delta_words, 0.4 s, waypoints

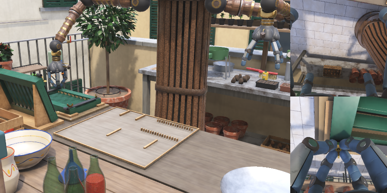R -621 639 2224, -1 100 -1, -95 -1 -30, 13, tips 0 -16 179, 16 -1 179, 0 16 179, -17 0 179. L 591 323 1584, 0 100 0, -95 0 -30, 195, tips 0 110 179, 110 0 179, 0 -110 179, -110 0 179. Base. Camera 728, 0 31 95, 100 -1 0

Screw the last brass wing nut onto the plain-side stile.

R left 6 up 4 near 2 tipnear 1 tipleft 3 open 15t500489500i510500500m500510500r490500500 L right 0 tipaway 0 B500500500
